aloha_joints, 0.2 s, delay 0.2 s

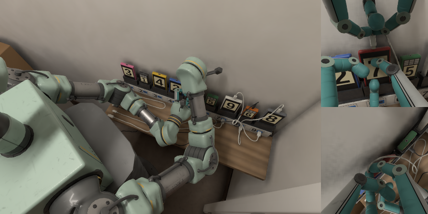R joints 52 8 -42 101 79 -129 -109, 581 -8 1027, 46 22 -86, -75 -42 -51, 17, tips 0 28 99, 7 -7 137, -8 -8 137. L joints 46 0 -92 85 6 -133 -101, 561 -13 971, 95 31 1, 28 -87 42, 10, tips 0 0 147, 16 -10 108, -17 -10 109. Torso joints 448. Base. Camera 169 -295 1705, 28 39 -88, 75 -66 -5
[0.797, 0.006, -1.605, 1.483, 0.108, -2.330, -1.758, 0.07, 0.000, 0.000, 0.147, 0.016, -0.010, 0.108, -0.017, -0.010, 0.109, 0.915, 0.142, -0.734, 1.768, 1.380, -2.259, -1.904, 0.12, 0.000, 0.028, 0.099, 0.007, -0.007, 0.137, -0.008, -0.008, 0.137, 0.448, 0.000, 0.000, 0.000]

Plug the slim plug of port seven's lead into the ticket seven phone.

[0.802, 0.009, -1.606, 1.478, 0.110, -2.322, -1.757, 0.09, 0.000, 0.005, 0.150, 0.016, -0.010, 0.109, -0.017, -0.010, 0.108, 0.927, 0.139, -0.738, 1.753, 1.396, -2.267, -1.899, 0.00, 0.000, 0.028, 0.101, -0.001, -0.002, 0.136, 0.001, -0.001, 0.135, 0.448, 0.000, 0.000, 0.000]
